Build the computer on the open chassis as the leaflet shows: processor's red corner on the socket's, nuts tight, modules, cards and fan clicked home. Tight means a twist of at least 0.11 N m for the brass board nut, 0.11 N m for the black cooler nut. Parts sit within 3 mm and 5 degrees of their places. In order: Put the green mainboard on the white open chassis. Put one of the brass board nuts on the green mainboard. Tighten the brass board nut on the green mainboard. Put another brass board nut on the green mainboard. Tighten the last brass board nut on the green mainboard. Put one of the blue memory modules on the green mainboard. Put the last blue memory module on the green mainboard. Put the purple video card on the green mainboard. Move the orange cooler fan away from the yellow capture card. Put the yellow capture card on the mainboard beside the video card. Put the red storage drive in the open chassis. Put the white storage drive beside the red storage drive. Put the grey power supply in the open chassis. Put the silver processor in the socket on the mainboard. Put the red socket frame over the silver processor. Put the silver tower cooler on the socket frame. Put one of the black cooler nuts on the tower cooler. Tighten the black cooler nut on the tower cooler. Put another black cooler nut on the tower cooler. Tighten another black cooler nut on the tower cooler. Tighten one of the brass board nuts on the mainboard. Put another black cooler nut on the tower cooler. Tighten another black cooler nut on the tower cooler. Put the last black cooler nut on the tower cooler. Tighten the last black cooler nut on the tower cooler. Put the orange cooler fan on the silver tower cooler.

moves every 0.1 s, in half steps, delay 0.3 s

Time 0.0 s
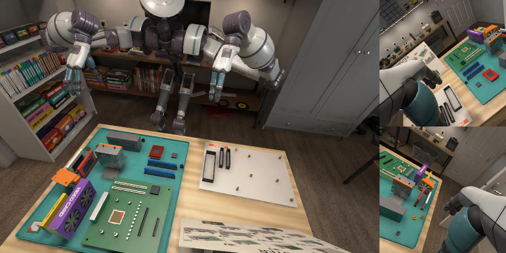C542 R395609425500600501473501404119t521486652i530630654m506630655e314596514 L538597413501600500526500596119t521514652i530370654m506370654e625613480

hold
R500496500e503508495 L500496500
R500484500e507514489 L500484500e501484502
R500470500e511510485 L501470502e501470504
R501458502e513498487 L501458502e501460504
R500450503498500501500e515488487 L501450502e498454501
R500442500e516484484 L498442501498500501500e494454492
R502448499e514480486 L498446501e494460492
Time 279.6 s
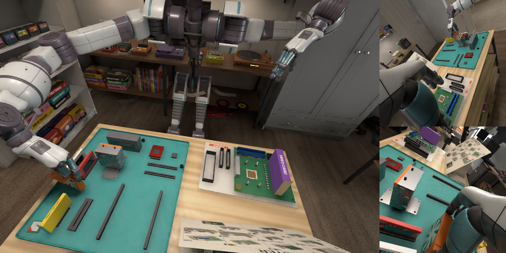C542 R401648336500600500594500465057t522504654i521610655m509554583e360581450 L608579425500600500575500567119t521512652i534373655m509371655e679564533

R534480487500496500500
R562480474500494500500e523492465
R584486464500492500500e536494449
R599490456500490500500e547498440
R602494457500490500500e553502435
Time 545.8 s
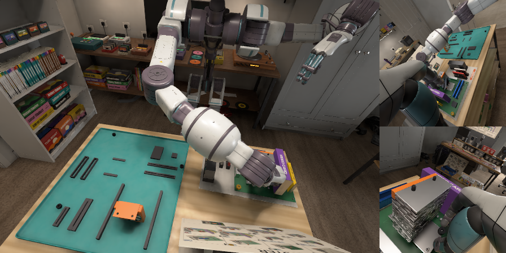C542 R586661342499598520599498515015t523533654i523583655m509554593e478589396 L635579423500600500575500567119t521512652i534373655m509371655e705565531

Ri500495500
Rt500505500i501495500
Ri500499500
Rt500504500
Rt500505500
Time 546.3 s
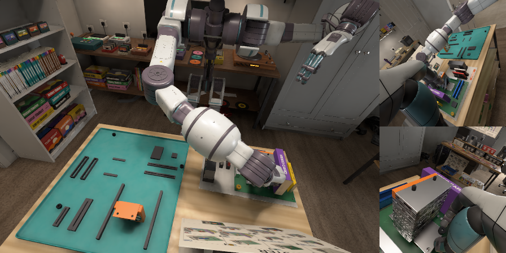C542 R586661342498598520599499515012t522535653i523580655m509554593e479589396 L634579423500600500575500567119t521512652i534373655m509371655e705565531

Rt500506500
hold
Rt499506500
Rt499507499
Rt499507499
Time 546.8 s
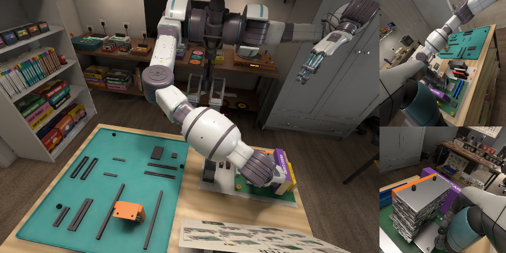C542 R586661342498598520599499515008t522539654i523580655m509554593e479588396 L634579423500600500575500567119t521512652i534373655m509371655e705565531

Rt500507499
hold
Rt500503499i501494499m500500499
Rt501508497i502488497m500500496
Rt501514495i503483495m500499496
Rm500499496
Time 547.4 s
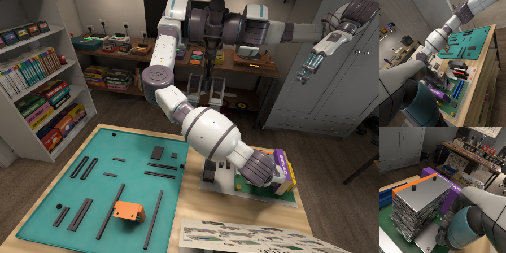C542 R585661342498598520599499515001t522546654i523580655m509554593e479588396 L634579423500600500575500567119t521512652i534373655m509371655e705565531

R499502498t501515495m500500496
R499502498500506500500m500500496
R499502498499514498500m500500496
R497502500499520498500m500500496
R497502500500520500500
R497502500500520500500t502514495m500500496
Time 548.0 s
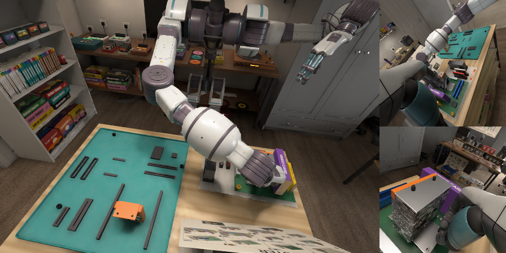C542 R586661342499598520599499514000t522547653i524578655m509554587e478588396 L635579423500600500575500567119t521512652i534373655m509371655e705565531

R497502500500520500500e473488502
R497502500499520498500m500501497
R497502500499520498500
R497502500500516500500
R499502498502512499500
